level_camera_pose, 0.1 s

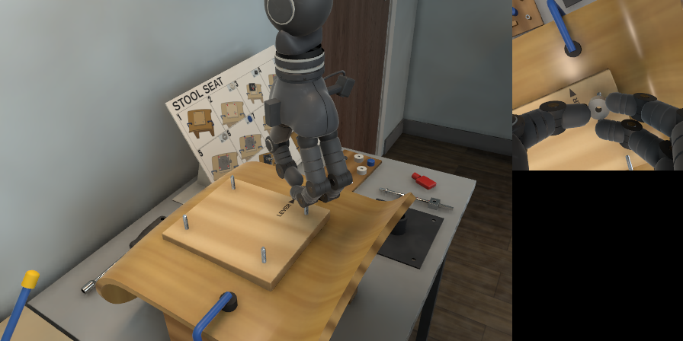R 43 373 518, 1 100 0, 49 0 -87, 9, tips 0 -19 159, 15 17 161, -15 9 159. Base. Camera 625, -4 54 84, 100 7 0
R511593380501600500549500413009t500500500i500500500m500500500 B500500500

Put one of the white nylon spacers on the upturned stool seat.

R512594380501600500549500413000t500504497i500495497m500499500
